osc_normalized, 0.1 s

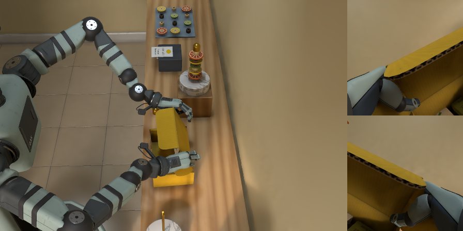R 645 -54 130, 45 47 -75, 87 -4 49, 44, tips 13 8 105, 20 64 105, 5 64 105, -8 34 55. L 638 117 134, 47 -45 -76, -87 -6 -49, 44, tips 12 -8 104, 20 -65 105, 5 -64 105, -8 -34 55. Base. Camera 542 -844 1219, 4 68 -74, 100 -6 0

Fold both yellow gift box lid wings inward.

[-0.012, -0.005, 0.012, 0.016, 0.010, 0.000, -0.09, 0.000, 0.000, 0.000, 0.000, 0.000, 0.000, 0.000, 0.000, 0.000, 0.000, 0.000, 0.000, -0.017, 0.008, 0.019, 0.001, 0.001, 0.013, -0.09, 0.000, 0.000, 0.000, 0.000, 0.000, 0.000, 0.000, 0.000, 0.000, 0.000, 0.000, 0.000, 0.000, 0.000, 0.000]
